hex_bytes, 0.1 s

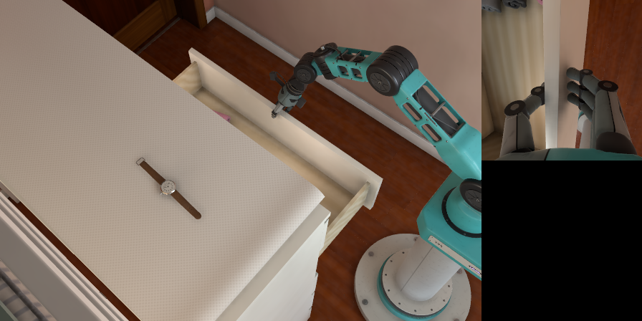R 19 1504 990, -41 91 -7, 56 31 77, 17, tips 0 -19 122, 19 13 122, 0 13 122, -19 13 122. Camera 1663, -6 88 47, 100 7 0

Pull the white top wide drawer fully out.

8038387ED800800800FB5800800800800800800800800800800800800
